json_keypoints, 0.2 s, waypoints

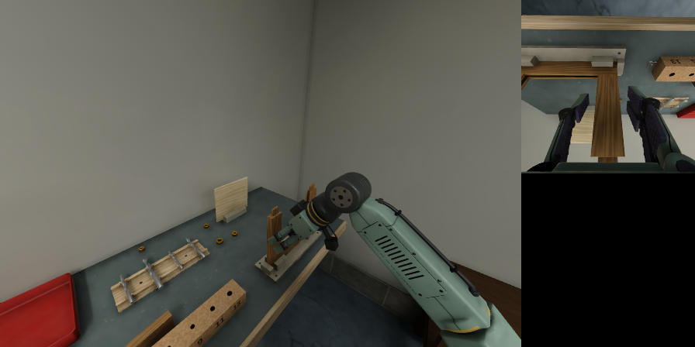R 672 -26 1004, 36 46 -81, -79 62 1, 62. Base. Camera 249 8 1371, 93 8 -37, 8 -100 0
{"arm": {"points": [629.0, -81.5, 1101.3, 704.4, -51.2, 1003.8, 639.5, -0.4, 1004.3]}, "base": [0.0, 0.0, 0.000]}

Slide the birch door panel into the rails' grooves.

{"arm": {"points": [621.7, -94.4, 1111.4, 696.4, -65.7, 1013.0, 628.1, -19.6, 1009.2]}, "base": [-0.4, -0.5, 0.000]}
